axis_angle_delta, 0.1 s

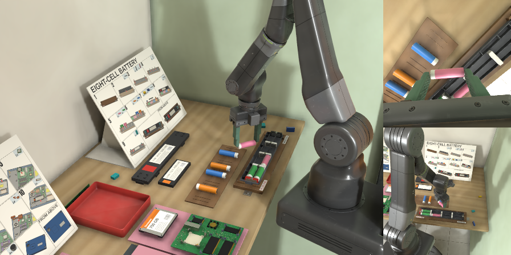R 396 -68 74, 1 0 -100, -46 -89 0, 64. Base. Camera -291 1043 842, 56 -67 -49, -77 -64 -1

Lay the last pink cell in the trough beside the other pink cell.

position: -2.5 0.5 0.0; rotation: -0.01 0.02 1.00 20.8; gripper: 5.5
